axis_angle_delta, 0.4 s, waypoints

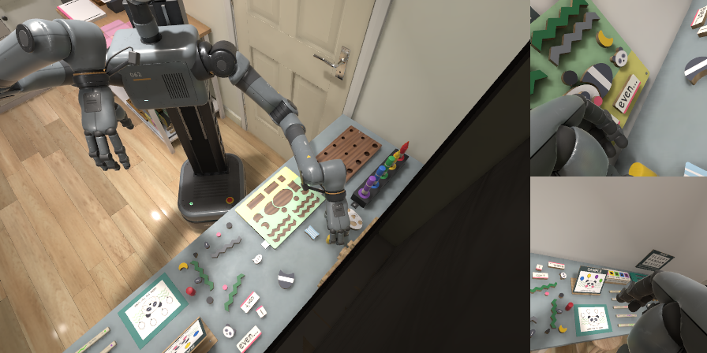R 498 2 461, 0 0 -100, 100 0 0, 96, tips 17 -13 122, 29 106 123, 6 107 125, -18 107 121. L 628 537 77, 13 7 -99, -99 -5 -14, 31, tips 17 -23 124, 26 -70 125, 6 -70 124, -13 -40 66. Base. Camera 935 311 967, -53 2 -85, 8 100 -3

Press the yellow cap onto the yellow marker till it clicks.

right position: 0.0 0.0 0.0; thumb: 0.0 0.0 0.0
left position: 0.0 -0.2 -2.6; gripper: 2.2; thumb: 0.0 -0.6 0.0; index: -0.1 0.5 0.0; middle: 0.0 0.4 0.1; ring: 0.0 0.0 0.0
base: 0.0 0.0 0.0
